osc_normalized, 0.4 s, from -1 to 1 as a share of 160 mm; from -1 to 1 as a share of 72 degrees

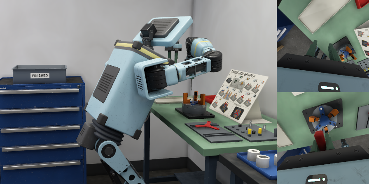R 435 58 232, 0 0 -100, -17 -99 0, 17. L 455 359 306, 0 0 -100, 49 -87 0, 38. Base. Camera -628 -1768 487, 36 92 -17, 93 -36 1

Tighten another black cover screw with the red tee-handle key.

[0.018, 0.077, -0.026, -0.002, -0.006, 0.606, 0.86, 0.000, 0.000, 0.000, 0.000, 0.000, 0.000, 0.30, 0.000, 0.000, 0.000]
